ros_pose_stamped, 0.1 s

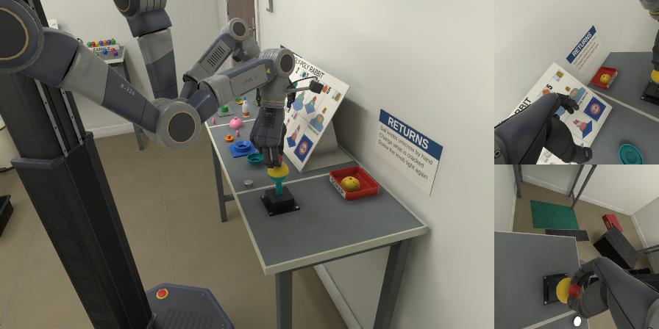R 416 136 154, 7 30 -95, -21 -93 -31, 20, tips 15 29 124, 24 63 125, 7 65 125, -10 43 56, -22 42 51. L 376 376 209, 0 0 -100, -100 -4 0, 74, tips 15 -2 124, 24 -91 125, 7 -91 125, -10 -40 66, -21 -39 59. Base. Camera 525 -624 613, -21 82 -53, 98 20 -7
right_pose: {position: {x: 0.4161, y: 0.1365, z: 0.1541}, orientation: {x: -0.982, y: 0.107, z: -0.017, w: 0.155}}
right_gripper: {position: 0.0196}
right_thumb: {thumb_x: 0.0146, thumb_y: 0.0292, thumb_z: 0.1243}
right_index: {index_x: 0.0236, index_y: 0.0629, index_z: 0.1247}
right_middle: {middle_x: 0.0066, middle_y: 0.0647, middle_z: 0.1252}
right_ring: {ring_x: -0.0100, ring_y: 0.0432, ring_z: 0.0557}
right_little: {little_x: -0.0218, little_y: 0.0422, little_z: 0.0510}
left_pose: {position: {x: 0.3758, y: 0.3760, z: 0.2087}, orientation: {x: 0.723, y: -0.691, z: 0.000, w: 0.000}}
left_gripper: {position: 0.0740}
left_thumb: {thumb_x: 0.0147, thumb_y: -0.0024, thumb_z: 0.1244}
left_index: {index_x: 0.0237, index_y: -0.0914, index_z: 0.1253}
left_middle: {middle_x: 0.0065, middle_y: -0.0913, middle_z: 0.1252}
left_ring: {ring_x: -0.0098, ring_y: -0.0399, ring_z: 0.0659}
left_little: {little_x: -0.0210, little_y: -0.0388, little_z: 0.0594}
base: {forward: 0.0000, left: 0.0000, turn_left: 0.000}

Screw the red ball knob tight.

right_pose: {position: {x: 0.4164, y: 0.1362, z: 0.1543}, orientation: {x: -0.982, y: 0.108, z: -0.017, w: 0.154}}
right_gripper: {position: 0.0046}
right_thumb: {thumb_x: 0.0166, thumb_y: 0.0412, thumb_z: 0.1213}
right_index: {index_x: 0.0225, index_y: 0.0571, index_z: 0.1234}
right_middle: {middle_x: 0.0056, middle_y: 0.0587, middle_z: 0.1232}
right_ring: {ring_x: -0.0104, ring_y: 0.0428, ring_z: 0.0556}
right_little: {little_x: -0.0214, little_y: 0.0422, little_z: 0.0510}
left_pose: {position: {x: 0.3758, y: 0.3761, z: 0.2086}, orientation: {x: 0.723, y: -0.691, z: 0.000, w: 0.000}}
left_gripper: {position: 0.0741}
left_thumb: {thumb_x: 0.0148, thumb_y: -0.0018, thumb_z: 0.1243}
left_index: {index_x: 0.0237, index_y: -0.0916, index_z: 0.1253}
left_middle: {middle_x: 0.0065, middle_y: -0.0914, middle_z: 0.1252}
left_little: {little_x: -0.0210, little_y: -0.0389, little_z: 0.0589}
